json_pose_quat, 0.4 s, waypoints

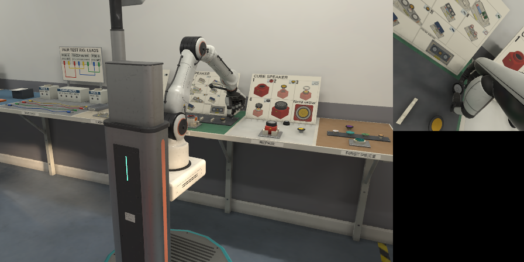R 753 -1 23, 3 -1 -100, 100 9 3, 17, tips 24 40 154, 24 94 156, 9 62 99, -14 57 88, -30 56 79. Base. Camera -1022 -699 493, 85 45 -29, 47 -88 0
{"arm": {"position": [0.753, -0.001, 0.023], "rotation": [0.012, 0.676, 0.737, 0.008], "gripper": 0.017, "thumb": [0.024, 0.040, 0.154], "index": [0.024, 0.094, 0.156], "middle": [0.009, 0.062, 0.099], "ring": [-0.014, 0.057, 0.088], "little": [-0.030, 0.056, 0.079]}, "base": [0.000, 0.000, 0.000]}

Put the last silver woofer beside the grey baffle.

{"arm": {"position": [0.715, 0.022, 0.074], "gripper": 0.015, "thumb": [0.024, 0.041, 0.154], "index": [0.024, 0.092, 0.155], "middle": [0.009, 0.063, 0.095], "ring": [-0.015, 0.059, 0.084], "little": [-0.030, 0.057, 0.076]}}
